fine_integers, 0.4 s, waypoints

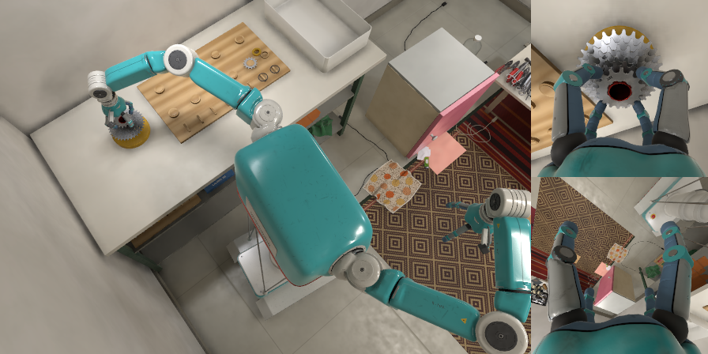R 375 -304 283, 0 0 -100, 0 100 0, 126, tips 0 -73 123, 72 0 123, 0 72 123, -72 0 123. L -364 643 103, -1 0 -100, -92 -39 1, 63, tips 0 38 123, 38 0 123, 0 -38 123, -38 0 123. Base. Camera -237 -268 1332, 17 33 -93, 87 -49 -1
37503,-30445,28255,41,31415,23,12610,0,-7258,12321,7239,0,12327,0,7240,12327,-7241,0,12327,-36354,64344,10271,26208,-17300,-136,6340,0,3831,12276,3809,0,12343,0,-3850,12316,-3841,0,12309,0,0,0

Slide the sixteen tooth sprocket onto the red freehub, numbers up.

37499,-30444,28254,39,31425,24,12610,0,-7253,12323,7235,0,12329,0,7235,12329,-7235,0,12329,-36387,64309,10016,26211,-17299,-126,4839,0,3603,12273,3541,100,12277,0,-3655,12316,-3532,100,12212,0,0,-1
